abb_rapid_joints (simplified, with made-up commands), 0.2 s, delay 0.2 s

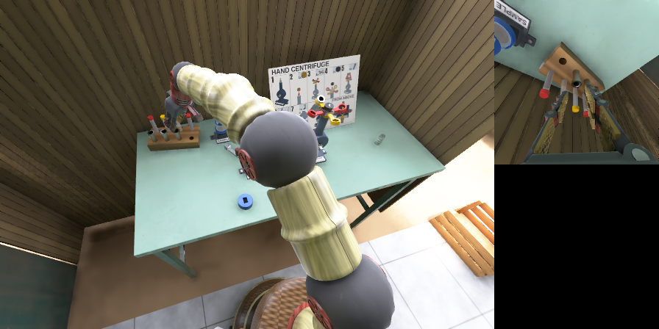R joints -45 27 20 63 17 44 -32, 584 622 144, 19 46 -87, -92 39 1, 37. Torso joints 52. Base. Camera 48 213 713, 57 13 -81, 22 -98 0
MoveAbsJ [-44.5,27.1,19.5,62.6,16.6,43.6,-31.7], v10, fine, tool0;
g_MoveTo 37.0;
Set_torso [52.3];
Set_base [0.0,0.0,0.0];

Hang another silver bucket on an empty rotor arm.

MoveAbsJ [-44.6,27.6,19.9,62.6,16.9,42.7,-32.0], v20, fine, tool0;
